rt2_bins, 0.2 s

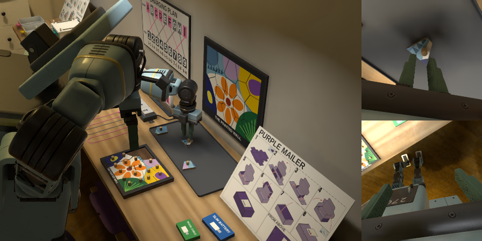R 256 -202 1294, 0 0 -100, 0 -100 0, 110. L 537 365 857, -1 -1 -100, 73 -69 0, 21. Base. Camera 188 -1056 1873, 19 82 -54, 97 -22 0

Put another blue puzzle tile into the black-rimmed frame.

0 128 128 128 128 128 128 0 132 129 124 129 128 126 207 128 128 128
